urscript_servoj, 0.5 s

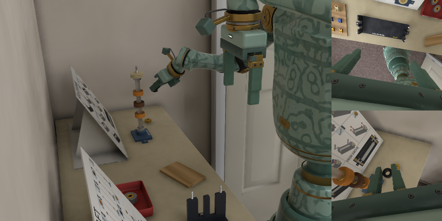R joints 6 48 -6 120 39 -111 -75, 450 -485 185, 49 -58 -65, -77 -64 0, 21. L joints 123 57 -94 108 156 -128 100, 420 278 419, 1 -1 -100, 1 -100 1, 110. Torso joints 367. Base. Camera 722 959 671, -20 -91 -37, -97 23 -4
servoj([0.1064, 0.8353, -0.0980, 2.1027, 0.6744, -1.9334, -1.3073]) # right
rq_move(207) # right
servoj([2.1382, 0.9900, -1.6401, 1.8900, 2.7204, -2.2373, 1.7394]) # left
rq_move(0) # left
set_torso([0.367])
set_base([0.000, 0.000, 0.0000])

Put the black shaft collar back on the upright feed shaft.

servoj([0.5121, 0.7109, -0.0700, 2.1168, 1.0201, -2.4510, -1.3103]) # right
rq_move(227) # right
servoj([2.1359, 0.9909, -1.6395, 1.8904, 2.7180, -2.2359, 1.7379]) # left
set_base([0.000, 0.000, -0.0004])
